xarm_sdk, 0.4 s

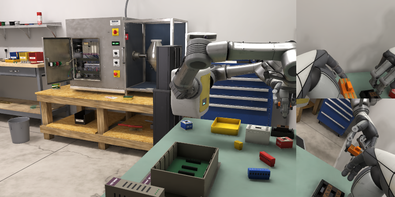R 554 -406 920, 0 0 -100, 3 100 0, 51, tips 13 18 134, 25 85 135, 6 84 135, -11 43 71. L 554 -272 931, -2 -79 -62, -100 3 -1, 29, tips 14 -19 134, 17 -82 135, 7 -48 68, -11 -47 60. Base. Camera 536 -1584 1218, -44 87 -22, 89 45 -1
right.set_servo_cartesian([553.7, -405.6, 919.7, 179.8, 0.0, 178.1])
right.set_gripper_position(415)
right.move_thumb(13.2, 17.6, 133.6)
right.move_index(25.4, 84.9, 135.1)
right.move_middle(6.4, 84.0, 134.9)
right.move_ring(-10.8, 43.3, 71.0)
left.set_servo_cartesian([553.9, -272.2, 930.7, -179.2, -51.7, -92.2])
left.set_gripper_position(241)
left.move_thumb(13.5, -19.4, 133.6)
left.move_index(16.7, -81.6, 135.1)
left.move_middle(7.0, -48.5, 67.9)
left.move_ring(-10.8, -47.0, 60.0)
base.move(0.0, 0.0, 0.0)

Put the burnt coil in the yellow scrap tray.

right.set_servo_cartesian([553.1, -405.4, 915.4, 179.8, 0.2, 178.1])
right.set_gripper_position(418)
right.move_thumb(12.7, 17.4, 133.6)
right.move_index(25.5, 85.2, 135.1)
right.move_middle(6.4, 84.3, 134.9)
right.move_ring(-10.9, 43.2, 71.0)
left.set_servo_cartesian([553.4, -272.0, 931.0, -179.2, -51.7, -92.2])
left.set_gripper_position(119)
left.move_thumb(15.4, -42.9, 128.7)
left.move_index(19.0, -58.7, 130.0)
left.move_middle(7.0, -48.5, 67.8)
left.move_ring(-10.8, -47.1, 60.0)
base.move(0.2, 0.2, 0.0)
